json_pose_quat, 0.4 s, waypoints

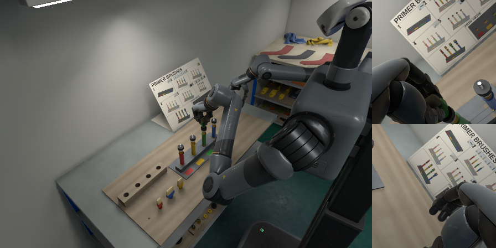R 476 -311 174, 1 0 -100, 94 35 0, 55, tips 16 10 124, 27 82 124, 6 82 124, -13 40 67. L 504 -16 195, 0 -1 -100, -98 19 0, 7, tips 17 -34 123, 24 -58 124, 6 -57 124, -14 -43 56. Camera 37 711 875, 48 -61 -63, -81 -58 -6
{"right": {"position": [0.476, -0.311, 0.174], "rotation": [0.003, 0.572, 0.820, 0.000], "gripper": 0.055, "thumb": [0.016, 0.010, 0.124], "index": [0.027, 0.082, 0.124], "middle": [0.006, 0.082, 0.124], "ring": [-0.013, 0.040, 0.067]}, "left": {"position": [0.504, -0.016, 0.195], "rotation": [0.002, 0.635, -0.772, 0.004], "gripper": 0.007, "thumb": [0.017, -0.034, 0.123], "index": [0.024, -0.058, 0.124], "middle": [0.006, -0.057, 0.124], "ring": [-0.014, -0.043, 0.056]}}

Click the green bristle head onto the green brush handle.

{"right": {"rotation": [0.004, 0.572, 0.821, 0.000], "thumb": [0.017, 0.011, 0.124], "index": [0.026, 0.082, 0.124], "middle": [0.006, 0.083, 0.124]}, "left": {"position": [0.503, -0.017, 0.192], "gripper": 0.000, "thumb": [0.019, -0.049, 0.118], "index": [0.023, -0.050, 0.121], "middle": [0.006, -0.050, 0.121], "ring": [-0.013, -0.043, 0.056]}}
